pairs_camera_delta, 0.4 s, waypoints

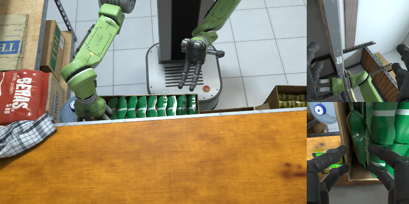R -188 77 997, 5 60 80, 100 -2 -5, 32, tips 18 -24 147, 18 24 147, -18 24 147, -18 -23 147. L 105 -107 901, -33 55 -76, 1 -81 -59, 126, tips 18 71 147, 18 -71 147, -18 -70 146, -18 71 147. Camera 1183, -5 -43 -90

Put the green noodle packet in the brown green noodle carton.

R: position x=-1 y=-22 z=-34 rotation rx=+0.2 ry=+0.1 rz=+0.0 grip=+14 thumb thumb_x=+0 thumb_y=-7 thumb_z=+0 index index_x=+0 index_y=+6 index_z=+0 middle middle_x=+0 middle_y=+6 middle_z=+0 ring ring_x=+0 ring_y=-7 ring_z=+0 | L: position x=+0 y=+0 z=+0 grip=-1 thumb thumb_x=+0 thumb_y=+0 thumb_z=+0 index index_x=+0 index_y=+0 index_z=+0 middle middle_x=+0 middle_y=+0 middle_z=+0 ring ring_x=+0 ring_y=+1 ring_z=-1
